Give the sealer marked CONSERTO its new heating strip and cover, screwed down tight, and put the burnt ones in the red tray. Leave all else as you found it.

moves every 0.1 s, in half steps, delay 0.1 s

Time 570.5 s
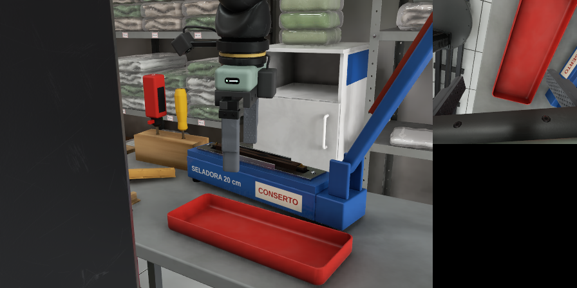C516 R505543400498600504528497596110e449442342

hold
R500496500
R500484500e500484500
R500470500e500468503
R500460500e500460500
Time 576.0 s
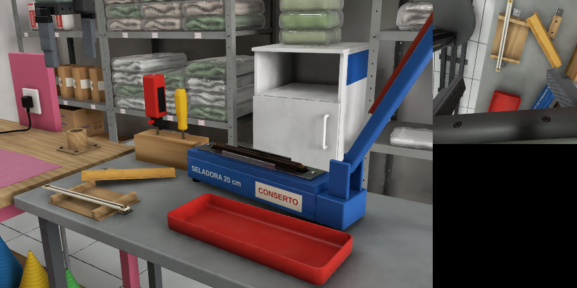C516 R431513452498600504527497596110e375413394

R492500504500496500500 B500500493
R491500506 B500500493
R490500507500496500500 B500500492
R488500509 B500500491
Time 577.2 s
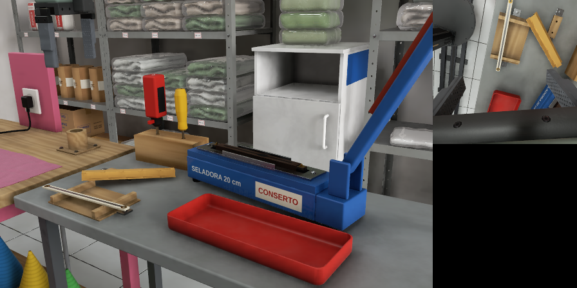C516 R431513451498600503527497596110e376412393

R480500513500494500500 B500500485
R480502513500494500500 B500500485
R480500513500494500500 B500500484
R480500513500494500500 B500500483
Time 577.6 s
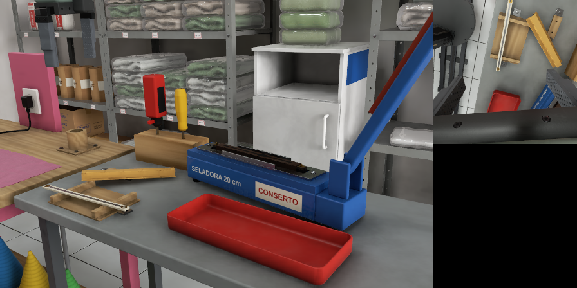C516 R431513452498600503527497596110e376412393

R479500512500494500500 B500500483
R478500513500494500500 B500500483
R476500515500492500500 B500500482
R476500515500492500500 B500500481
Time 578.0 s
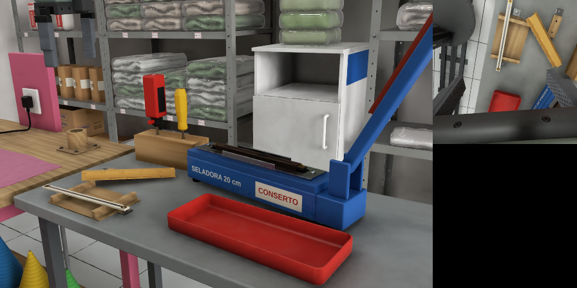C516 R431513452498600503527497596110e377412392

R476500515500492500500 B500500481
R476500515500492500500 B500500481
R476500515500492500500 B500500480
R475500516500492500500 B500500480
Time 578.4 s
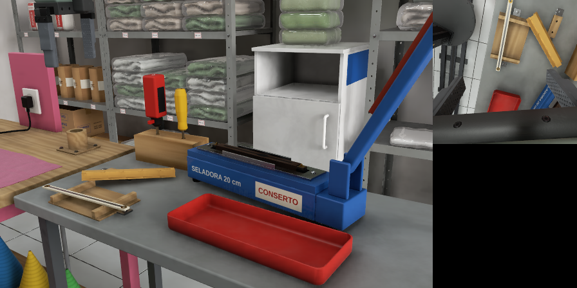C516 R431513451499600503527497596110e377412392

R472500517502492501500 B500500479
R472500517502492501500 B500500479
R475500516500492500500 B500500479
R474500518500492500500 B500500478
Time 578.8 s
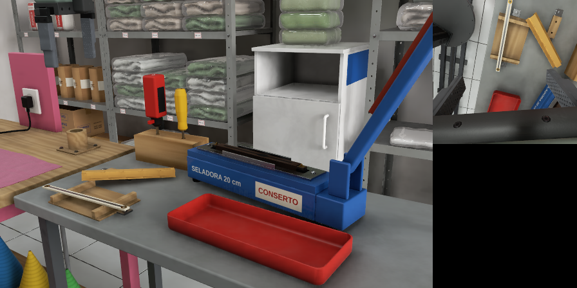C516 R431513451498600504527497596110e378412391

R472500517500492500500 B500500478
R471500516500490500500 B500500477
R470500517500490500500 B500500477
R471500518500490500500 B500500477
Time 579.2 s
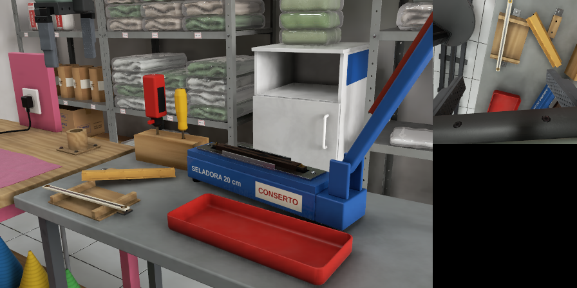C516 R431513451498600504527497596110e378411391

R471500518500490500500 B500500477
R471500518500490500500 B500500477
R471500518500492500500 B500500476
R471500518500492500500 B500500476
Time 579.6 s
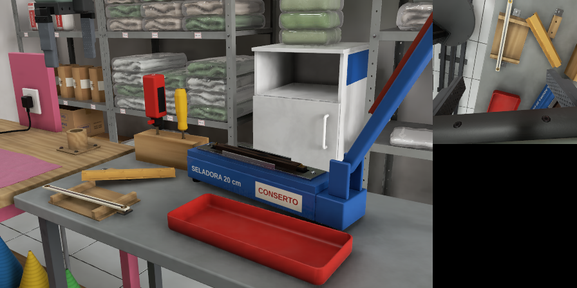C516 R431513451498600504527497596110e379411390

R468500519500490500500 B500500476
R468500519500490500500 B500500476
R470500520500490500500 B500500475
R471500518500490500500 B500500475
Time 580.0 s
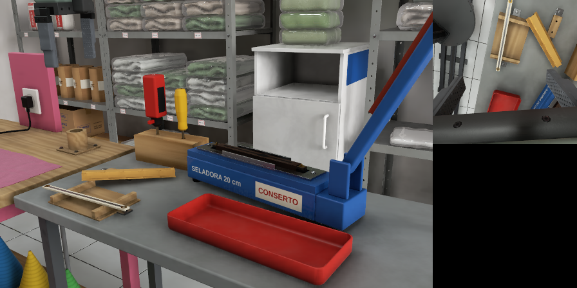C516 R431513451499600504527497596110e380411390

R468500519500490500500 B500500476
R468500519500490500500 B500500476
R470500520500490500500 B500500475
R468500519499490502500 B500500475
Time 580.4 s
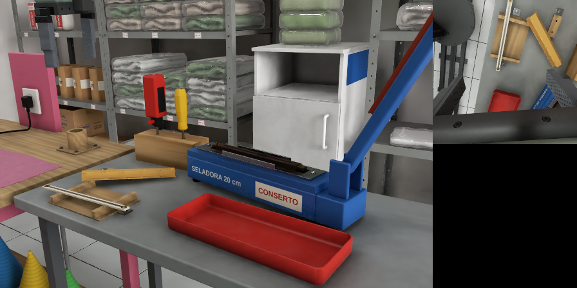C516 R431513451499600504527497596110e381411389

R468500519499490502500 B500500475
R470500520502490501500 B500500475
R468500519502490501500 B500500476
R468500519500490500500 B500500476
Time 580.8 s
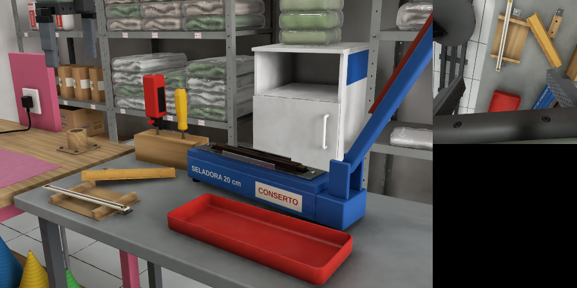C516 R432513451498600504527497596110e381411389

R468500519500490500500 B500500475
R470500517500492500500 B500500475
R471500518500492500500 B500500476
R470500520500490500500 B500500476
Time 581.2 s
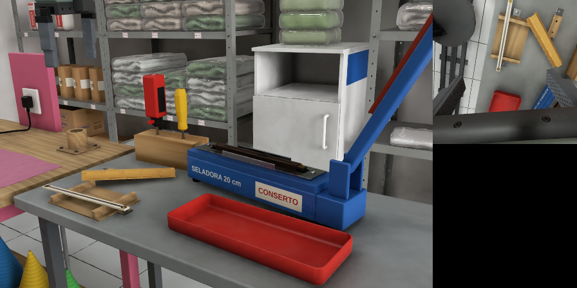C516 R431513451498600504528497596110e382411388

R471500518500490500500 B500500476
R470500517500490500500 B500500476
R468500519500490500500 B500500476
R471500518500490500500 B500500477
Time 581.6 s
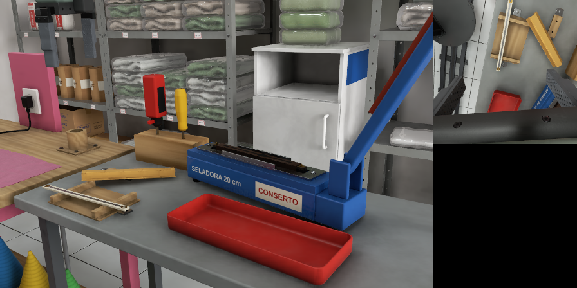C516 R431513451498600503527497596110e383411388

R472500517500492500500 B500500477
R471500518500492500500 B500500477
R471500518500490500500 B500500478
R472500517500490500500 B500500478
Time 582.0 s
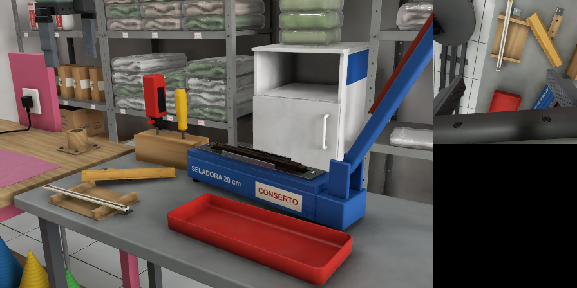C516 R432513451498600503528497596110e383410387

R472500517500492500500 B500500478
R474500518500492500500 B500500478
R475500516500492500500 B500500479
R474500515500492500500 B500500479
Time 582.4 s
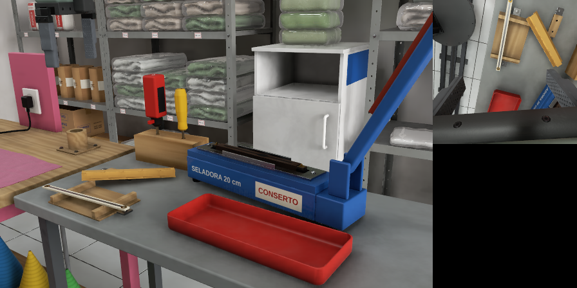C516 R432513451498600503527497596110e384410387

R474500515500492500500 B500500480
R475500516500492500500 B500500480
R476500515502492501500 B500500480
R476500515502492501500 B500500481
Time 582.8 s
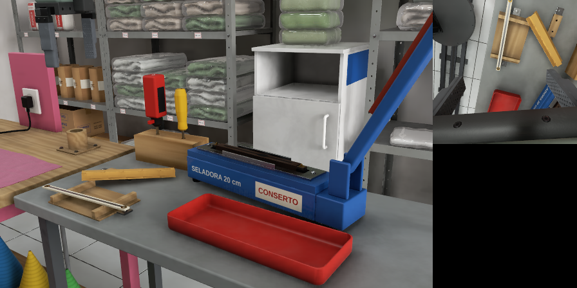C516 R432513451498600503528497596110e385410387

R476500515500492500500 B500500482
R476500515500492500500 B500500482
R478500513500494500500 B500500482
R479500512500494500500 B500500483
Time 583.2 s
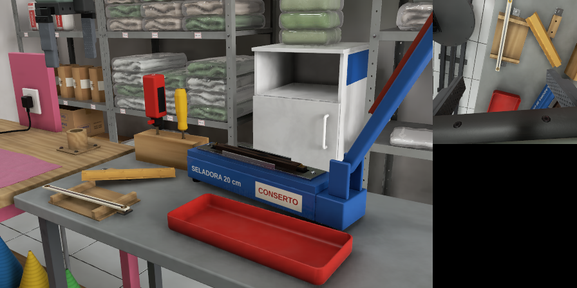C516 R432513451498600504527497596110e385410386

R480500513500494500500 B500500483
R480500513500494500500 B500500484
R480500513500494500500 B500500484
R482500511500494500500 B500500485
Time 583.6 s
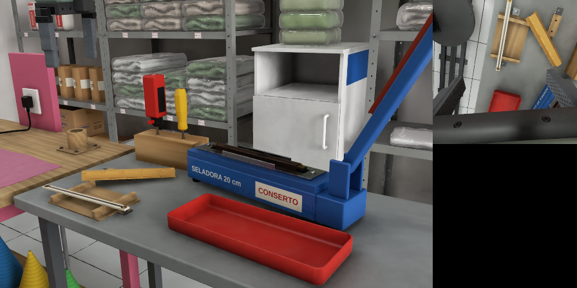C516 R432513451498600504528497596110e386410386

R482500511500494500500 B500500486
R482500511500494500500 B500500486
R484500511500494500500 B500500487
R486500509500494500500 B500500488
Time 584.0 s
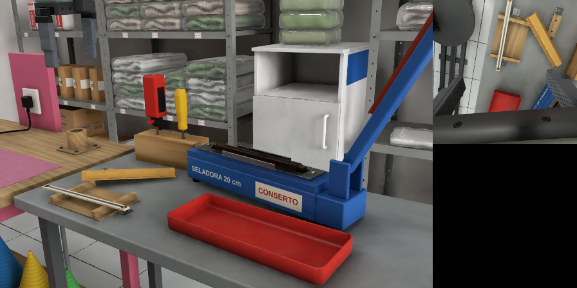C516 R432513451498600504528497596110e386410385

R486500509 B500500488
R486500509499496502500 B500500488
R487500508499494502500 B500500489
R488500509500496500500 B500500490
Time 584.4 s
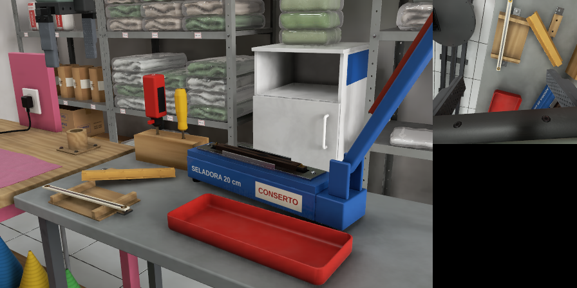C516 R432513451498600503528497596110e387410385

R488500509500496500500 B500500491
R490500507 B500500492
R491500506500498500500 B500500492
R492500504500498500500 B500500492
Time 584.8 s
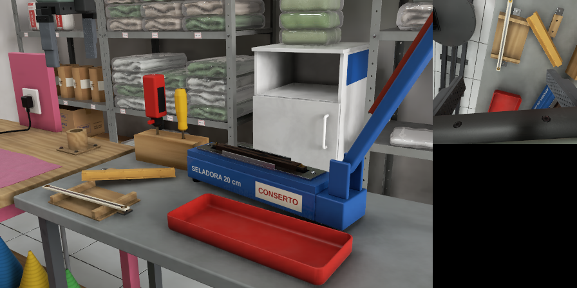C516 R432513451498600503528497596110e387410385

R492500504500496500500 B500500493
R491500506 B500500494
R492500504 B500500495
R495500504500498500500 B500500496
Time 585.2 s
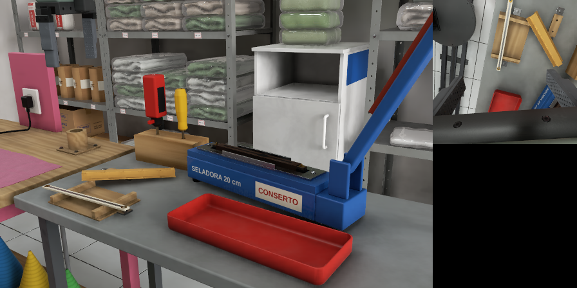C516 R432513451498600503528497596110e387410385

R498500503 B500500497
R498500503 B500500497
R496500502 B500500497
hold
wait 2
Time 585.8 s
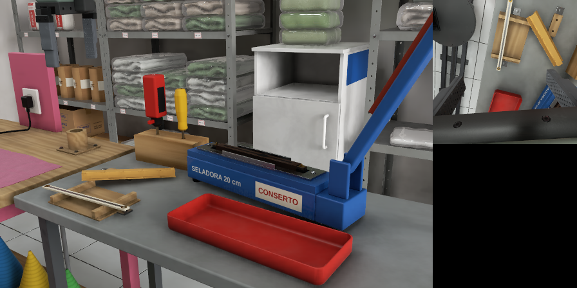C516 R432513451498600503528497596110e387410385

hold
R500502507497492500470
R501502516493482502500
R502504524489474504500
R504504528488468506500
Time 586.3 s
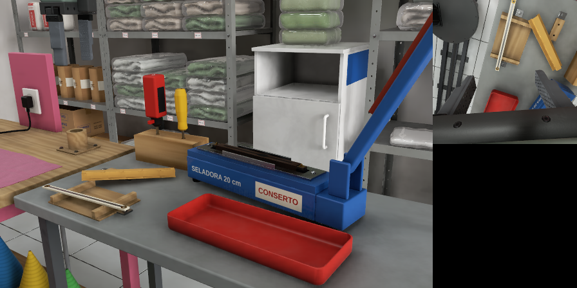C516 R432513453497600499519501598080e389411387

R503506530488466506500
R503506530488466506500
R503504530488466506500
R503504530486466505500
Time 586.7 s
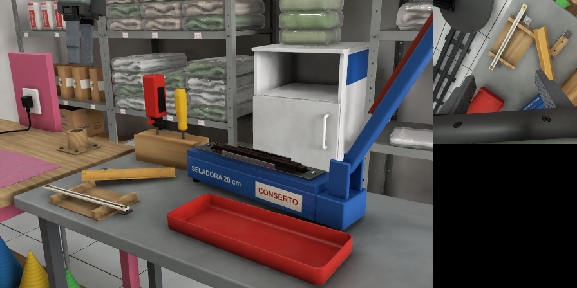C516 R433515460493599488493511599080e394414397

R503504530488466503500
R504504531489466504500
R504504528488466506500
R504504528488466506500
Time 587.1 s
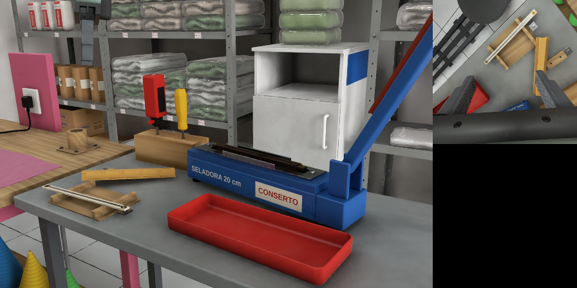C516 R433515467494597477466520592080e399418407

R504504531488468506500
R504506531486466505500
R506506529486466505500
R506504529488466506500
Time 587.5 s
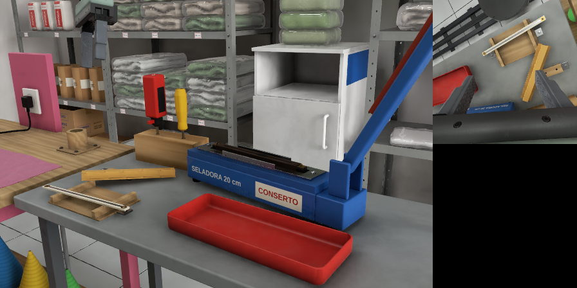C516 R434517474498594466442526577080e403424416

R506504529489466504500
R504504531488466503500
R506502529486468505500
R507504530488466506500
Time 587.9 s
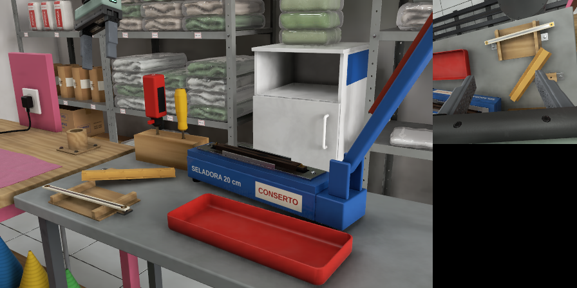C516 R436517480504591458424530557080e405430425

R507504530488466506500
R504504531486466505500
R506504532488466503500
R506504532489466504500
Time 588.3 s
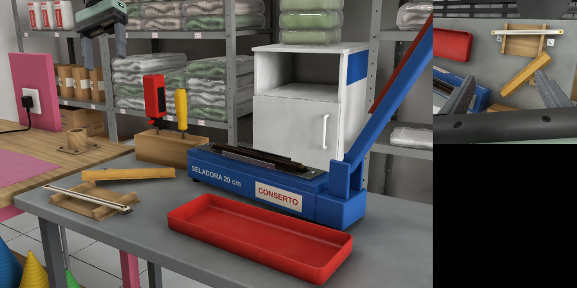C516 R437518487513586451410531531080e407437433

R507504530488466506500
R508504533486466505500
R508504533488466503500
R509504532489466504500
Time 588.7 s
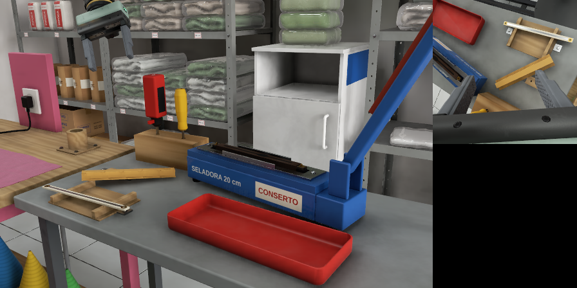C516 R439519495523582448404529504080e406444440

R507504530488466506500
R508504533486466505500
R506504535486466505500
R506504535488466506500
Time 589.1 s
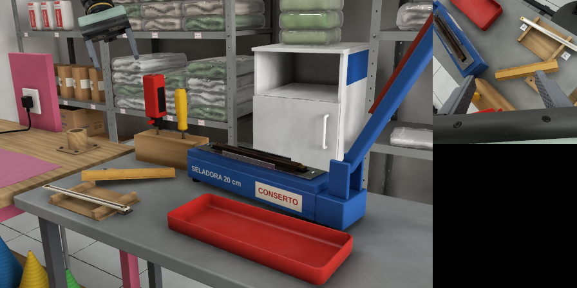C516 R440520502533578447406524476080e405451446

R508504533489468504500
R508504533489466504500
R506504535486466505500
R506504535486466505500
